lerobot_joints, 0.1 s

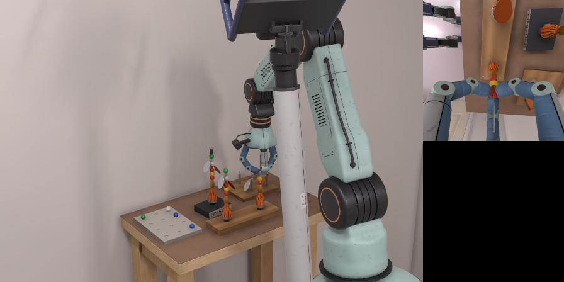R joints 12 13 112 2 48 12, 415 -86 133, 0 0 -100, 90 -43 0, 9, tips 0 -13 132, 11 6 132, -12 5 132. Torso joints 283. Base. Camera -991 1041 937, 77 -53 -36, -57 -82 -2
{"j1.pos": 11.8, "j2.pos": 12.8, "j3.pos": 111.9, "j4.pos": 2.3, "j5.pos": 47.9, "j6.pos": 12.3, "grip.pos": 7, "thumb_x.pos": 0.0, "thumb_y.pos": -12.8, "thumb_z.pos": 132.2, "index_x.pos": 10.5, "index_y.pos": 6.5, "index_z.pos": 132.1, "middle_x.pos": -11.6, "middle_y.pos": 5.4, "middle_z.pos": 132.4, "t1.pos": 282.5, "forward.pos": 0.0, "left.pos": 0.0, "turn_left.pos": 0.0}

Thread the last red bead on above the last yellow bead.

{"j1.pos": 11.8, "j2.pos": 13.2, "j3.pos": 112.3, "j4.pos": 2.3, "j5.pos": 47.0, "j6.pos": 12.3, "grip.pos": 0, "thumb_x.pos": 0.0, "thumb_y.pos": -9.7, "thumb_z.pos": 130.4, "index_x.pos": 6.6, "index_y.pos": 4.6, "index_z.pos": 129.4, "middle_x.pos": -7.5, "middle_y.pos": 4.2, "middle_z.pos": 129.9, "t1.pos": 282.6, "forward.pos": 0.0, "left.pos": 0.0, "turn_left.pos": 0.0}
